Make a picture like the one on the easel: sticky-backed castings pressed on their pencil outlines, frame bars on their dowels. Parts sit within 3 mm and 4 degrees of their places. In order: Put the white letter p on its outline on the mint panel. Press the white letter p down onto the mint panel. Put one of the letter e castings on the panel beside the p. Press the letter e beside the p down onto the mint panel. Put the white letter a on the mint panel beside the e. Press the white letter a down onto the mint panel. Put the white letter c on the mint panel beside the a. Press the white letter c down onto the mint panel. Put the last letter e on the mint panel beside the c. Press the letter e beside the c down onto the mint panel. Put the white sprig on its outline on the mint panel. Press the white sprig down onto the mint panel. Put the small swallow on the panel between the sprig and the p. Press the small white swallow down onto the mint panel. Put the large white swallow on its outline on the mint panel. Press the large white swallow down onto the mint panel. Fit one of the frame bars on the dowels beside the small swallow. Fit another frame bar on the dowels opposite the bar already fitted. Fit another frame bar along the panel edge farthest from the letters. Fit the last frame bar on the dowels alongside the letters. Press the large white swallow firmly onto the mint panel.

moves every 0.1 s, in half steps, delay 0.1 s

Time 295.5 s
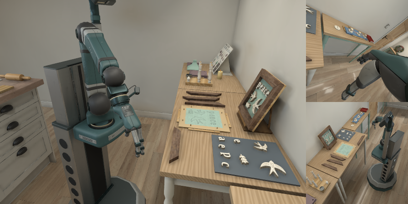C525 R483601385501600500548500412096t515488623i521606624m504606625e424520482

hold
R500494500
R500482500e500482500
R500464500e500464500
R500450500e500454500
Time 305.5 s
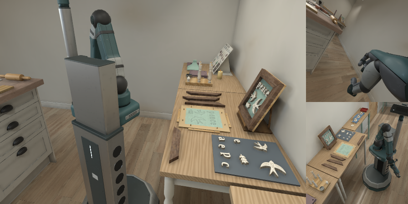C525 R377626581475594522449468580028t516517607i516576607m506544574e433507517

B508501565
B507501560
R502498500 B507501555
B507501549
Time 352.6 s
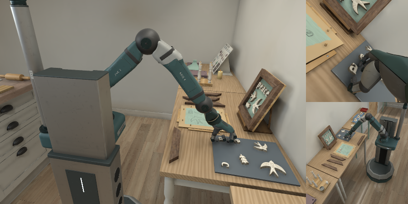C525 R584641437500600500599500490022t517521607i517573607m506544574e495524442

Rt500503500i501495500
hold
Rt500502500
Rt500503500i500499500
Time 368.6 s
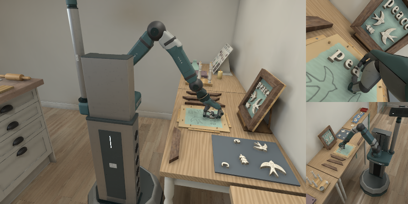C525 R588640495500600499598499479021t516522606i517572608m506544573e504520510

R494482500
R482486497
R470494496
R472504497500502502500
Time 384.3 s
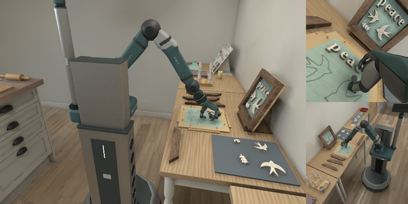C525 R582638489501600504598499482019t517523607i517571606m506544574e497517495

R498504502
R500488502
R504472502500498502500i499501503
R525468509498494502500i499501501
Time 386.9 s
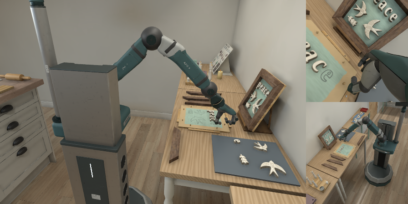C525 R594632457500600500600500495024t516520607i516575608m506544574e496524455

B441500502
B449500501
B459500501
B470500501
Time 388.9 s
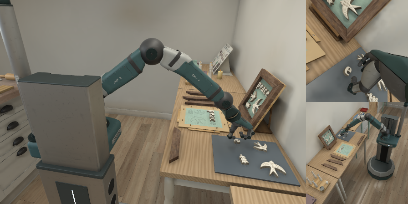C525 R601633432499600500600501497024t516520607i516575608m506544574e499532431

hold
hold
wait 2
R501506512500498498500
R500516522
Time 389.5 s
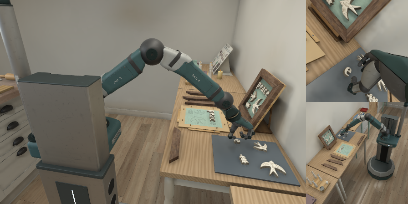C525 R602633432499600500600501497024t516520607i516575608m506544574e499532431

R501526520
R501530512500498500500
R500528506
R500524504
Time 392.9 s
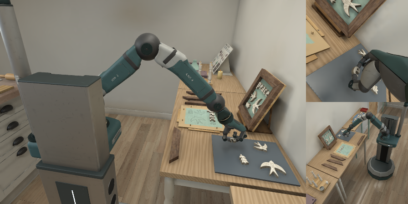C525 R591634428501600500600499494013t518527607i518565608m506545563e493526430

R418500440500512502500
R439502456500510502500
R464502471
R485500485
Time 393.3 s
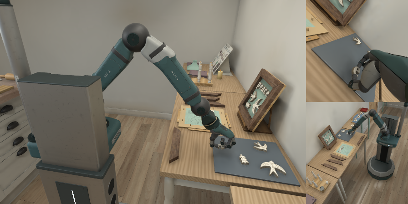C525 R574634417500600500599500486013t518527607i518565608m506545563e484518426

hold
R500500498500500500500
Rt499504498i501493497
hold
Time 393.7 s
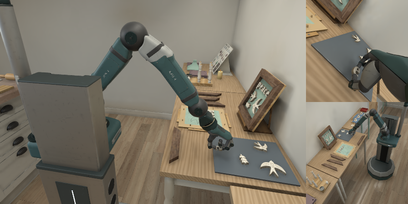C525 R572634415500600500599500485013t518527607i518565608m506545563e483518425

B503500500
B512500500
B525500500
B539500499
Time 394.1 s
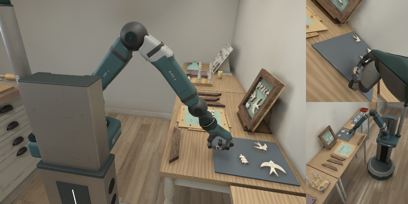C525 R572634416500600500599500485013t517527607i518565608m506545563e483518427

B550500498
B559500497
B564500497
B567500497
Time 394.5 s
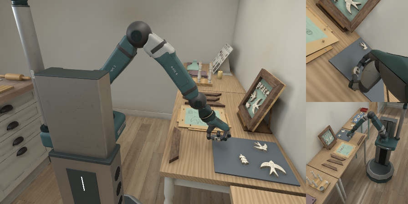C525 R576634435500600500599500484013t517527607i518565608m506545563e487518445

B567500497
B564500497
B558500498
B549500498
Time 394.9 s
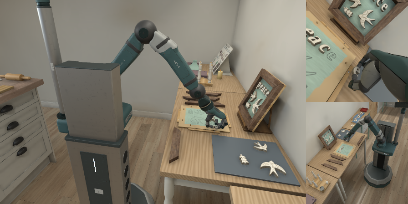C525 R582634460500600500599500484013t517527607i518565608m506545563e493518471

B538500499
B525500499
B512500500
hold
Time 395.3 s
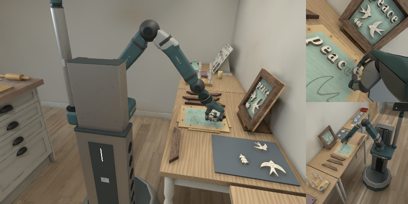C525 R585634476500600500599500483013t517527607i518565608m506545563e496518487

hold
hold
hold
hold
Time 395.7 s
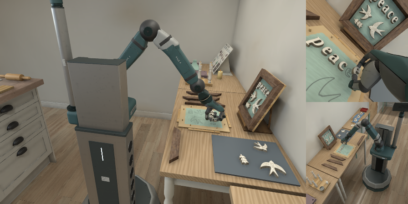C525 R585634476500600500599500483013t517527607i518565608m506545563e496518488

hold
R500510508
R501520514502500500500
R501520512
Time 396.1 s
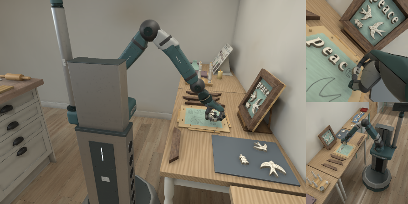C525 R585635477500600500599500483013t517527607i518565608m506545563e497518488

hold
R500502502
hold
hold
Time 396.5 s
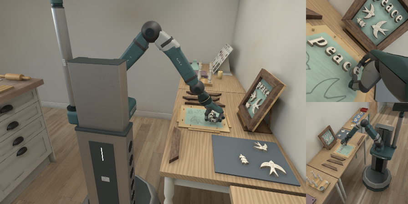C525 R585637479500600501599501483013t517527607i518565608m506545563e498519488

hold
R500504500500500498500t498504497
R500510502
R498512502
R498510500t499503499i501495498
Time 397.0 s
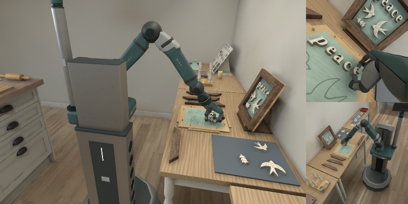C525 R585638479501600501599500483013t517527607i518565608m506545563e499519488

R500508500t500501499i500498499
R500506500t501499500i500501500
Rt500496500i499503500
Rt500494501i500505500
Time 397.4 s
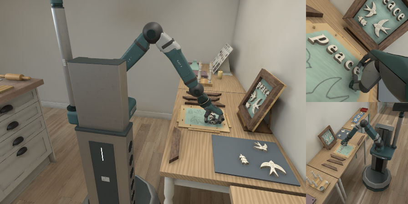C525 R585640479500600501599500483014t517526607i517566608m506545563e500520488

R500500500t499493500i499507499m500499505
Rt500498499i500504499m500499506
Rm500500506
Rm500500506
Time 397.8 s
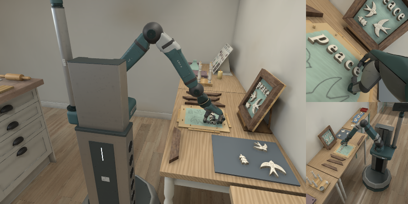C525 R585640479500600501599500483023t516520607i517572608m506544566e500520488

Rm500500506
R500494500
R500488500
R498482500
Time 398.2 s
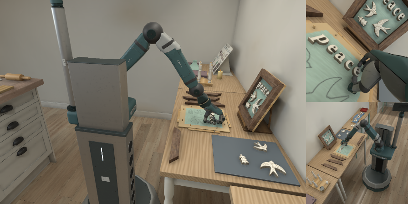C525 R585640479500600501599500483021t516521606i517572607m506544573e500520488

R494482502
R482486507
R471494512500498500500
R475502513
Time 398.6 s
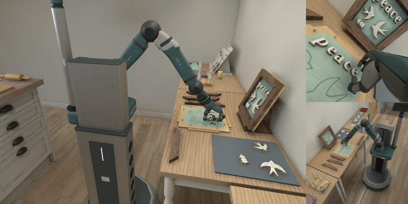C525 R584637479501600501599500483021t516521606i517572607m506544574e497518489

R486512507
R496516502
R498516500
hold
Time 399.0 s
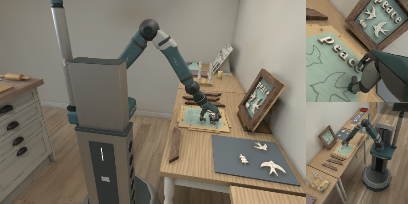C525 R580638481501600501599499484021t516521606i517572607m506544574e496517489

R498510502i499500502
hold
Ri499501503
R498506500
R498490500
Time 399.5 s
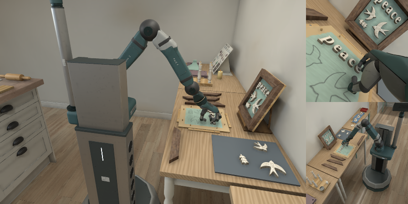C525 R581638481502600501599498484021t516521606i517571606m506544574e496517489

R502474500i499502503
R520468503500498502500
R540474506500496502500i500498499
R562488510498494502500t500501500i500498498
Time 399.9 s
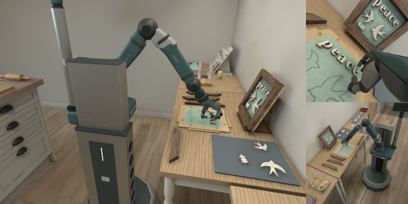C525 R583633482500600501599500485022t516521606i516573609m506544574e494516490

R574496510498494502500
R566498510
R548500507500496500500
R526500503
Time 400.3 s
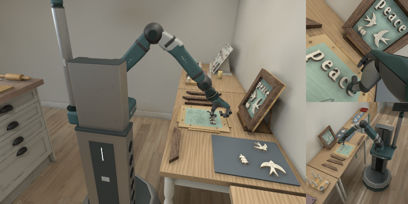C525 R596632483499600500599501488020t516522606i517571607m506544574e501521490

hold
R500500502500500498500
hold
hold
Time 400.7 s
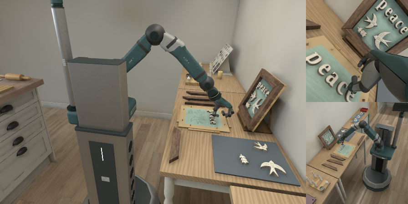C525 R598633484500600500599500489020t516522606i517571607m506544574e503522490

hold
B495500500
B485500500
B473500501
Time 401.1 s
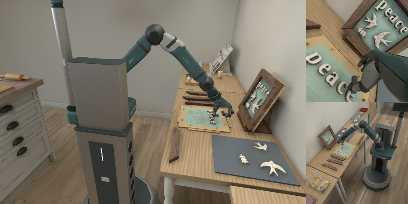C525 R598633483500600500599500489020t516522606i517571607m506544574e502522490

B463500501
R500498498 B454500502
B445500502
B438500502
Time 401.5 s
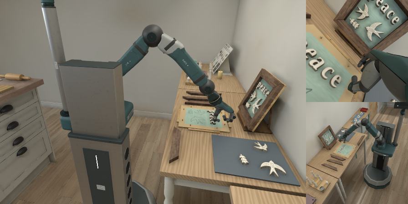C525 R594633468500600500599500490020t516522606i517571607m506544574e500522477

B433500502
B430500503
B428500503
B429500503
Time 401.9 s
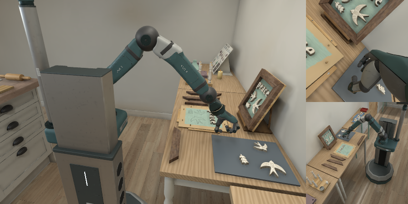C525 R589632441500600500600500490020t516522606i517571607m506544574e494522451

B431500503
B435500503
B441500502
B448500501
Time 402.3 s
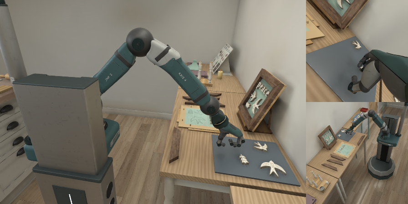C525 R583632415500600500600500491020t516522606i517571607m506544574e488522424

B457500501
B466500501
B477500501
B489500501
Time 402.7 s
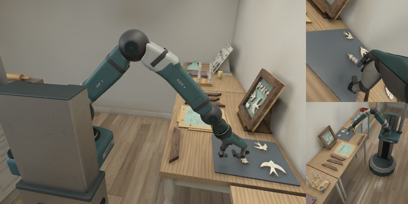C525 R580632399500600500600500491020t516522606i517571607m506544574e485522406

hold
hold
hold
hold
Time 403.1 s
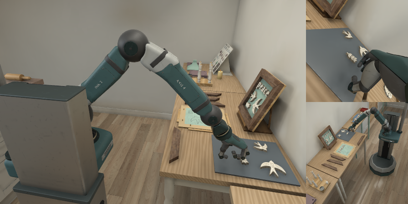C525 R580632398500600500600500491020t516522606i517571607m506544574e484522403

hold
hold
R518500503
R538500507500498500500
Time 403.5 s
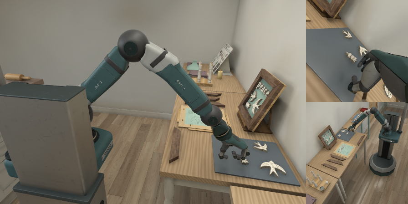C525 R580632398500600500600500491020t516522606i517571607m506544574e484522403

R559502513
R567500513500498500500
R557500512500498500500
R539500509
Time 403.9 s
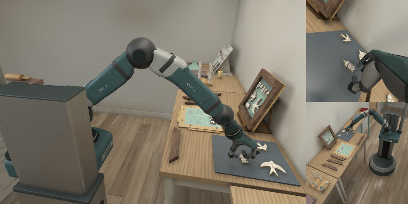C525 R592632400499600500600501493020t516522606i517571607m506544574e490528403

R522500506
R510498503500500498500
hold
hold
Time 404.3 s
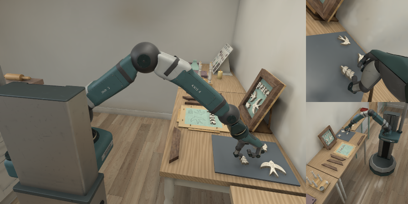C525 R596632401500600500600500493020t516522606i517571607m506544574e493531404

hold
R501508512500498500500
R502516522500496500500
R502526520500496500500
R501530512
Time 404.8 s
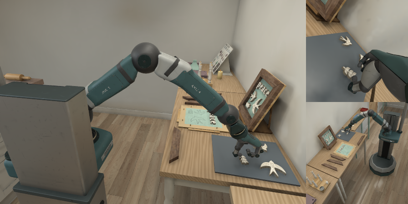C525 R596634403500600500600500495020t516522606i517571607m506544574e494532405

R500530506500498500500
R500526504
R500516502
R500506500
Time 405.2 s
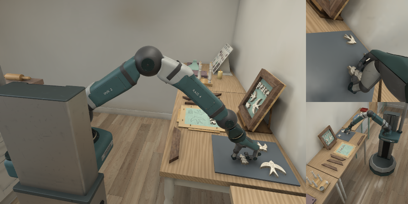C525 R596640405500600500600500496020t516522606i517571607m506544574e496535405

hold
Rt501511500i501490500
Rt500501500i500498500
Rt501503499i501496499m500500498
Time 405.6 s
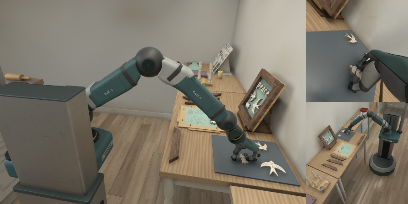C525 R596641405500600500600500496015t517525607i517567607m506544574e496535405

Rt501505497i501497497m500500497
Rt501506498i501495498m500500497
Rt501509498i501494498m500500497
Rt501508498i501494499m500500497
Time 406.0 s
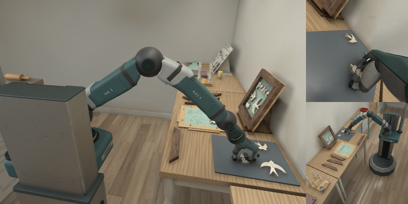C525 R596641405500600500600500496011t517528606i518565606m506544571e496535405

Rm500500497
Rt500508497i501493498m500500497
Rt500508497i501492497m500500497
R500500500t500509497m500500497
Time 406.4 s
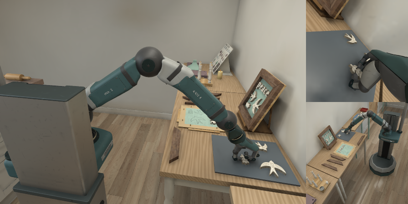C525 R596640405500600500600500496011t518528607i518564607m506544567e496535405

R500498500m500500497
R500496500
R498486500m500501498
R496468500
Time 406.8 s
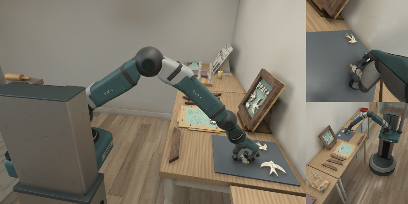C525 R596640405500600500600500496011t517528607i518564607m506544564e496535405

R482464497
R458474493500502500500
R429488486
R401496482500504500500
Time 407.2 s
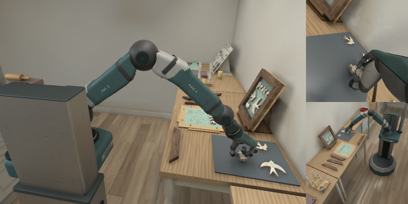C525 R591634404500600500600500495011t517528607i518564607m506545563e492530405

R383500479500506500500
R375500476500506502500
R373500476500506502500
R371500476500508502500
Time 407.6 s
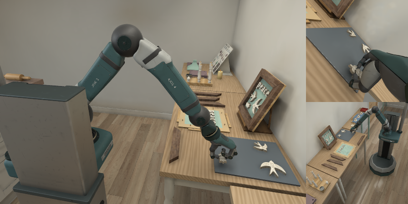C525 R567634400500600500600500492011t517528607i518564607m506545563e479518404

R373500476500508502500
R379500477500508502500
R399500480500508502500
R427500484500506502500
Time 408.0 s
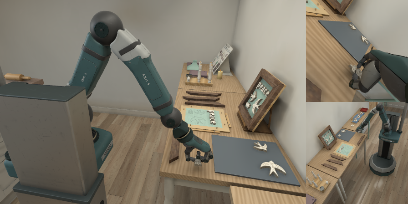C525 R542634396501600500599499486011t517528607i518564607m506545563e465510403

R457502491
R480502494500502502500
hold
hold
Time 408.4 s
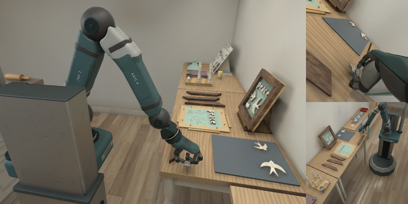C525 R534634394500600500599500484011t517528607i518564607m506545563e459507403

hold
B502500500
B508500500
B516500500
B525500499
